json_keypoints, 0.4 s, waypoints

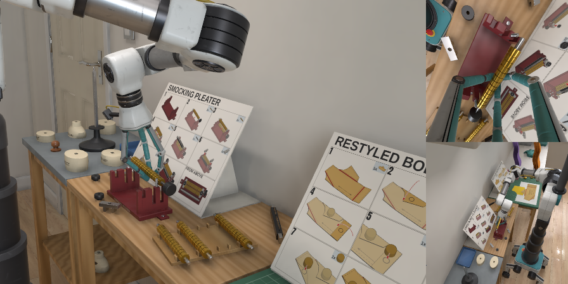R 383 45 77, 25 8 -97, 96 12 26, 3, tips 0 -8 200, 6 3 198, -7 5 198. Camera 4 -1041 500, 44 85 -28, 89 -45 3
{"arm": {"points": [353.8, 34.9, 192.9, 372.5, 43.5, 74.1, 394.4, 46.2, 80.0], "thumb": [0.0, -8.3, 200.1], "index": [5.6, 3.3, 198.1], "middle": [-6.8, 5.3, 197.9]}}

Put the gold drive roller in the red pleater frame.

{"arm": {"points": [352.3, 43.8, 187.4, 372.4, 52.7, 69.0, 391.6, 55.0, 74.2], "thumb": [0.0, -3.6, 198.3], "index": [5.2, 2.9, 197.8], "middle": [-6.3, 1.9, 197.2]}}
